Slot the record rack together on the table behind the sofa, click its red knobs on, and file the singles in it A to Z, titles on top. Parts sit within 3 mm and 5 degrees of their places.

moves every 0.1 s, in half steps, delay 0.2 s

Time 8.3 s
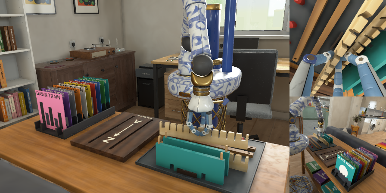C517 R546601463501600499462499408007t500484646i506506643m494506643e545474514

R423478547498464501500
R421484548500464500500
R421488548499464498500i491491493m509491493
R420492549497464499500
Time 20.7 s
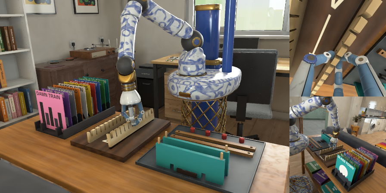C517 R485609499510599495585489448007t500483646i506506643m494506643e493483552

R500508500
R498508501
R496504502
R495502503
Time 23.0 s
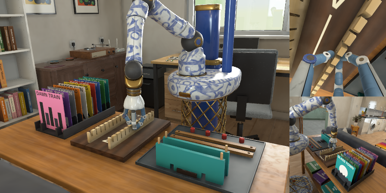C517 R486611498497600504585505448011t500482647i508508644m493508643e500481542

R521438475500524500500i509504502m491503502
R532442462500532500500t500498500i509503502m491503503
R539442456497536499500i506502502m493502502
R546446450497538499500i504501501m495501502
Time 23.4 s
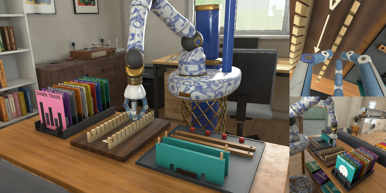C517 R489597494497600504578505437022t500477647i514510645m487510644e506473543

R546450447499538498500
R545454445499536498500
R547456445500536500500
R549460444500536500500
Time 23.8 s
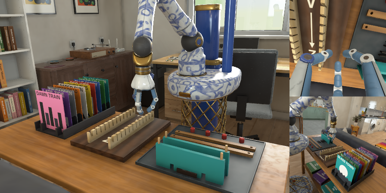C517 R498587485498600504560504420029t500477647i519512646m481511646e513469541

R550464441497536499500
R550466441497536499500
R551470440497536499500
R555478438497536499500
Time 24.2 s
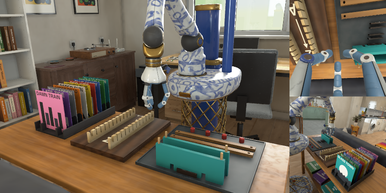C517 R510577471499600503532504405029t500477647i519512646m481511647e522467533

R555484438497536499500
R554492436497536499500
R554504436498536501500
R553520439498536501500
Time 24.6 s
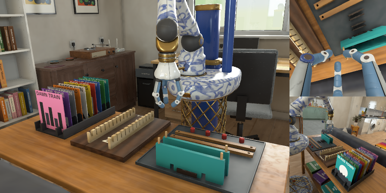C517 R520573459499600502508502400029t500477647i519512646m481511647e527469527

R551534443497536499500
R542548452497536499500
R535562460497536499500
R527570469496534500500
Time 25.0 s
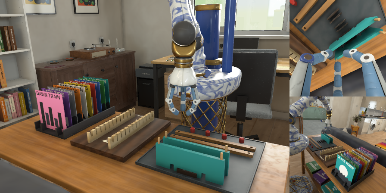C517 R532577445500600502480502402029t500477647i519512646m481511647e533476516

R518570479496532500500
R509556488498526501500
R504542495498518501500e499524485
R501522497497510499500e494512494
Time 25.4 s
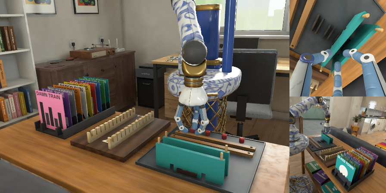C517 R539593438500600501453500412029t500477647i519512646m481511647e538487506

Re497502499
hold
hold
R500530500500498500500
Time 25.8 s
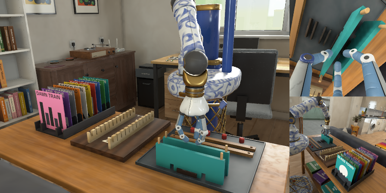C517 R539597437500600500447500415029t500477647i519512646m481511647e538489505

R503558501t500503500i498499500m503498500
R502556499t500509500i494496500m507496500
R500536500t500511500i490494500m510494500
R499516503t500503499i497498499m504498498
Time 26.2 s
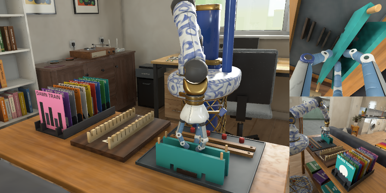C517 R539606437500600500448500415025t500480647i518511646m483510647e537494502

Rt500506496i492495495m508494495
Rt500511492i488491491m513490490
R500500500t500515492i486490491m514489490
Rt500515492i490491493m511490492
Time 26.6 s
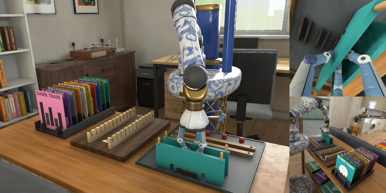C517 R539608437500600500448500415014t500484646i512508645m489508645e537495502

Rt500516492i494491496m507490495
Ri495491496m506490495
Ri496491496
Rt500515493i496490496m505489495
R500496500
hold
Rt500516492i497490496m504488495
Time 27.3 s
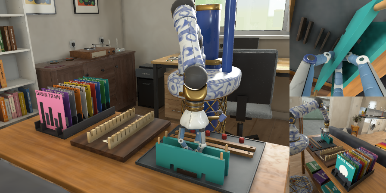C517 R539608437500600500448500415008t500484646i507507643m493506643e537495502

hold
hold
R500478500i498489496m503488495
R496456502
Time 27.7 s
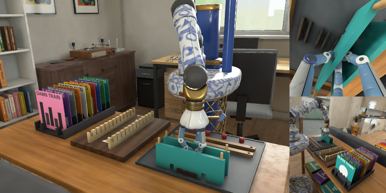C517 R539608437500600500448500415008t500484646i507506643m493506643e537495502

R480440509
R460434518502500499500t500517491i499489497m502488496
R437436526
R423442533m501487496
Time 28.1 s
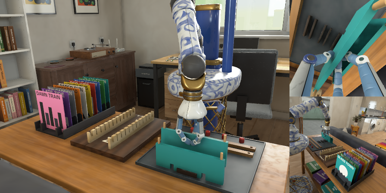C517 R536598438500600500448500415008t500483646i508506643m493506643e537490505

R413448536502500499500t500515492i490493492m511492492
R411456537504500500500
R409464538
R409468538502500499500
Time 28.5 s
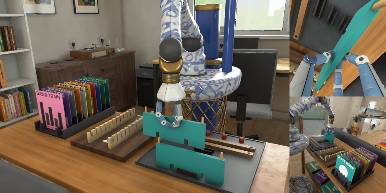C517 R516585447501600501448501415007t500484646i506506642m494506643e527481515

R406470540502500499500
R403476539e456500531
R403482539
R404484541502500499500
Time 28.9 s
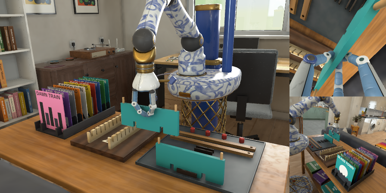C517 R499579454502600502448503415007t500484646i506507642m494507643e521479521

R404490541
R404498541503500501500
R404510541
R408520539503500501500
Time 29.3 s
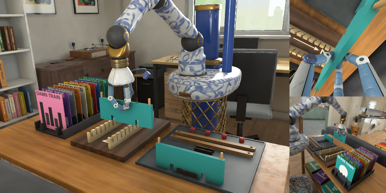C517 R474577464502600503448504415007t500484646i506507642m494507643e509482527

R415536535
R430550530502500499500
R454550521
R476542511
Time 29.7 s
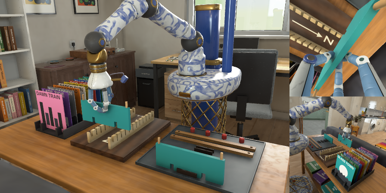C517 R456585472503600505448506415007t500484646i506507642m494507643e500492529

R490522503
hold
R500498500
hold
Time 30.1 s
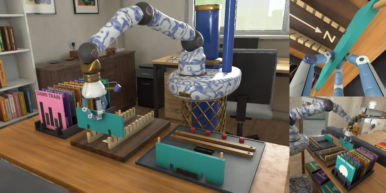C517 R452591473503600505448506415007t500484646i506507642m494507643e498496528

R500500500
R503506501
R503510501501502502500
R503514501
R502518499
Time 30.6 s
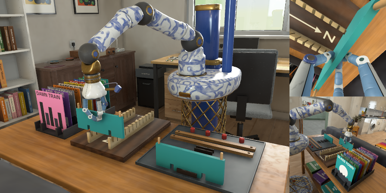C517 R453592473503600505448506415007t500484646i506507642m494507643e498496528

R500522500
R500526500
R500524500
R500522500
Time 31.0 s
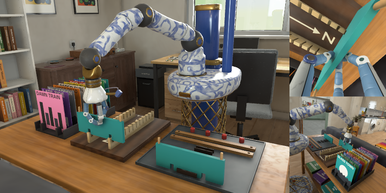C517 R453597473502600505447506415007t500484646i506507642m494507643e497499527

R500528500
R500534500
R501522502
R501506502
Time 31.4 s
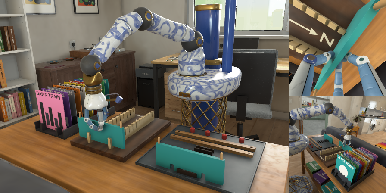C517 R453604473502600505447506415007t500484646i506507642m494507643e496503526

hold
hold
Rt500507497i496496497m505495497
Rt500500501i499500500m501500500
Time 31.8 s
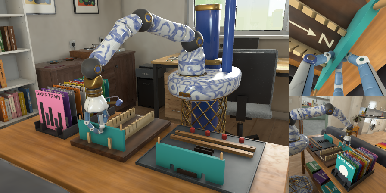C517 R453605473502600505447506415007t500484646i506507642m494507643e496503526

Rt500499500i501500500m499500500
Rt500498500i501501500m498501500
Rt500498499i502501500m498501500
Rt500498499i503501500m497501500
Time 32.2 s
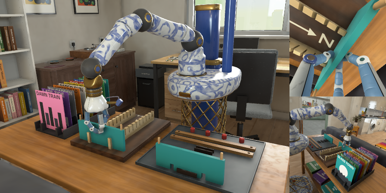C517 R453604473502600505447506415010t500482647i507508643m493508643e496503526

Rt500497500i504502500m496502500
Rt500498500i503501500m497501500
hold
hold
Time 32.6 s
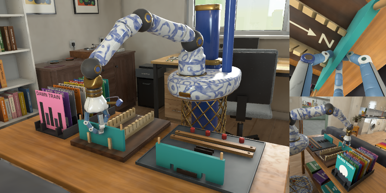C517 R453605473502600505447506415017t500479646i511510643m490510643e496503526

R500498500
R500496500
R500476500i501500501m498501501
R500442500t500499500i505501502m495501502
R514430492i506501503m494501503
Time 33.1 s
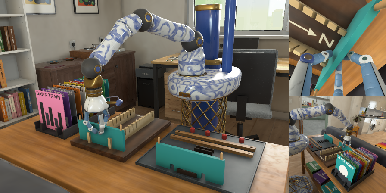C517 R453604473502600505447506415018t500479646i511510643m489510643e496503526

R541444475t500498501i506501503m494501502
R566466462499500498500i505501502m495501501
R580480451e531474485
R588490447498500501500
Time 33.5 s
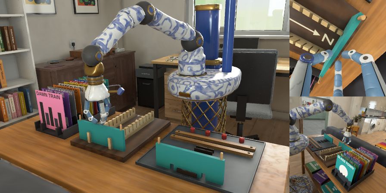C517 R459591470502600505447505415026t500478646i517511646m483511646e502493526

R589496446m499500501
R591498446498500501500
R589502446
R589504446497500499500
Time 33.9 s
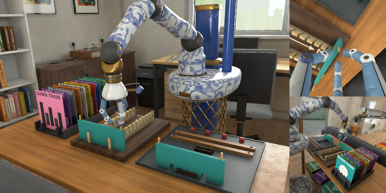C517 R478589458501600504447504415030t500477647i519511646m480512646e511489520

R589506446497500499500
R589508446
R589510446498500501500
R589510446496500502500
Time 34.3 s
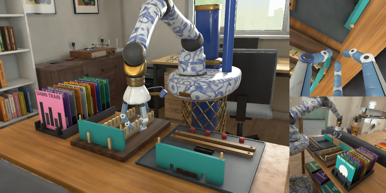C517 R495590448501600503447503415030t500477647i519511646m480511647e518489515

R589510446
R586514448
R583518452497500499500
R571516459
